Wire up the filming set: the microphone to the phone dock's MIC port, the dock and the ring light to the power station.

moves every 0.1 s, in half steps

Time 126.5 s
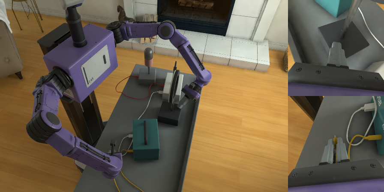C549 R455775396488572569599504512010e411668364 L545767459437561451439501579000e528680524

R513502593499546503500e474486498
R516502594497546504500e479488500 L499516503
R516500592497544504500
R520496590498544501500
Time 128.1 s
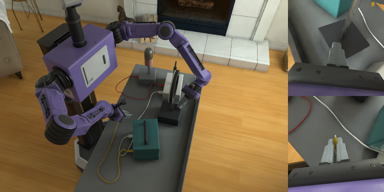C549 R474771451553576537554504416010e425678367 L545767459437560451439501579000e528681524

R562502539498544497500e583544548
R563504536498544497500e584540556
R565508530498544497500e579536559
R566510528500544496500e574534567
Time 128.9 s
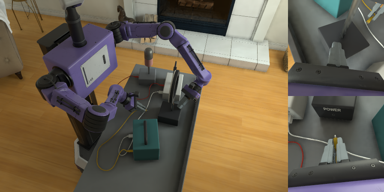C549 R497774461568574501501501400010e451691388 L545767459437560451439501579000e528681524

R565516514497542495500
R560516513497538495500
R549514510498530497500
R538510506499522498500
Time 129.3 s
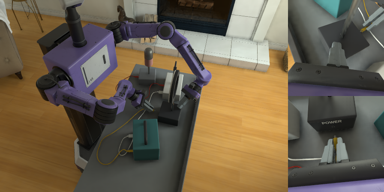C549 R508777464568571484477500403010e458696401 L545767459437560451439501579000e528681524

R522506502500514500500
hold
hold
hold
hold
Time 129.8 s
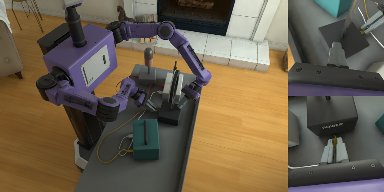C549 R510777464567571479471500404010e459698403 L545767459437560451439501579000e528681524

R504502500
R506504499
hold
hold
hold
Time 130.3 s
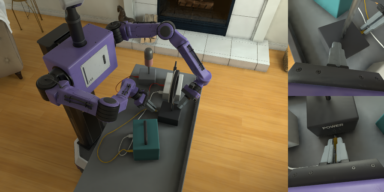C549 R511777464567571479471500404010e459698403 L545767459437560451439501579000e528681524

R510500497498500492500 L499518503
R518500495497500486500 L499520503
R521500493 L499522503
R521500493 L499524503
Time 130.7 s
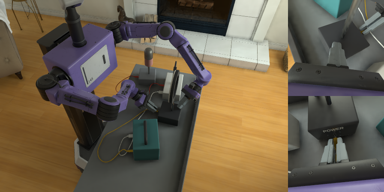C549 R513777463572566478471500404010e460698404 L545767459437560450439501579000e528681524

R519502494
R522502495500500500500
R522502495499500498500
R526502493
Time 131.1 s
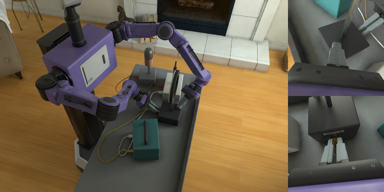C549 R514777463571567478471500404010e459698404 L545767459437560450439501579000e528681524

R529502491498500497500
R533502489
R533502489
R527504492500500496500
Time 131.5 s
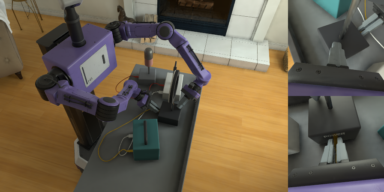C549 R516777463571567478471500404010e459698404 L545767459437560450439501579000e528681524

hold
hold
hold
R517502493 L504520503
R509502495 L504516503
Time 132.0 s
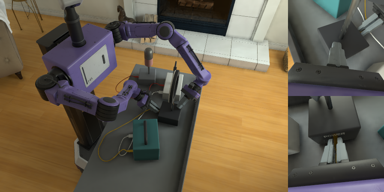C549 R516777463572566478471500404010e459698404 L545767459437560451439501579000e528681524

R503502498499500498500 L504514503
R499502498500500500500
hold
hold
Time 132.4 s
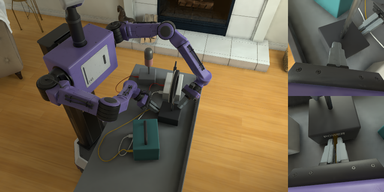C549 R516777462572566479472500404010e459698404 L546767459437560451439501579000e528681524

hold
R497502499
R496502500
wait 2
R502500499500500500500
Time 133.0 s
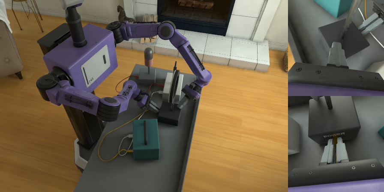C549 R516777462573565479472500404010e459698404 L546767459437560451439501579000e528680524

hold
hold
hold
R502502499
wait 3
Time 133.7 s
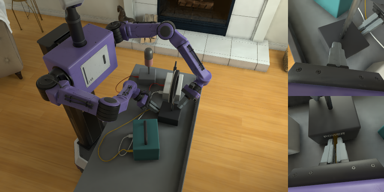C549 R516777462573565479472500404010e459698404 L545767459437560451439501579000e528680524

R502502499500500500515
hold
hold
R497492502501500502500 L502498503
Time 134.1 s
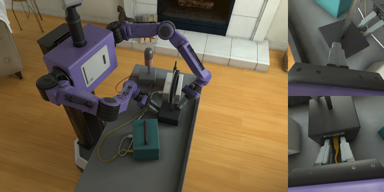C549 R516777462573565479472500404025e459698404 L545767459437560451439501579000e528680524

R487478505 L506472503500500500500
R476458506 L519444510
R468438508 L534424520497500499500
R463422507500498500500 L548420533
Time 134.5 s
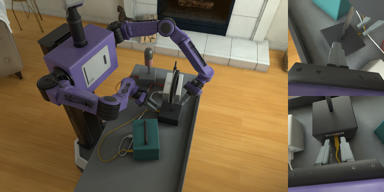C549 R512771463572566479472501404025e459693403 L549759461437560451439501579000e528676526

R463410504501498502540 L560420542499500498540
R467404502501496502540 L566422546497498499540
R469404501503496501534 L564422545497498499540
R470414503 L555426541496496500540
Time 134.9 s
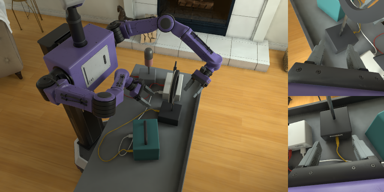C549 R506754464572566482474502403080e457683398 L560745469438560449438503579059e528674531

R474426503502498499500 L544434535496496500500
R483448502 L530456525
R492474502500498500500 L516478512
L504496503498500501500
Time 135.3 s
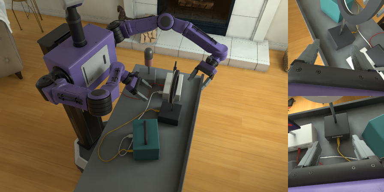C549 R502743465573566483475502403080e455677396 L566735474439559447437504577080e528673534

hold
hold
R500500500 L500500500
hold
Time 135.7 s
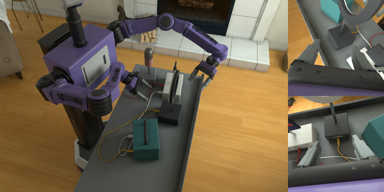C549 R502743465573566483476502403080e455677396 L566736474439558446437505577080e528674534

R500500500
R498498501
hold
hold
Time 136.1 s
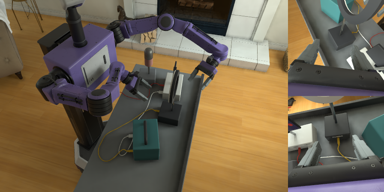C549 R502743465573566483476502403080e455676396 L567736474439558446437505577080e528674534

hold
hold
hold
hold
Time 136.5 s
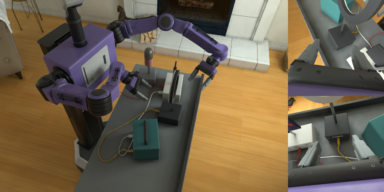C549 R502743465573566483476502403080e455676396 L567736474439558446437505577080e528674534

hold
hold
hold
hold
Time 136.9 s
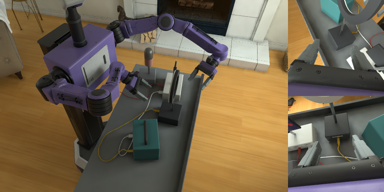C549 R502743465573566483476502403080e455676396 L567736474439558446437505577080e528674534

done
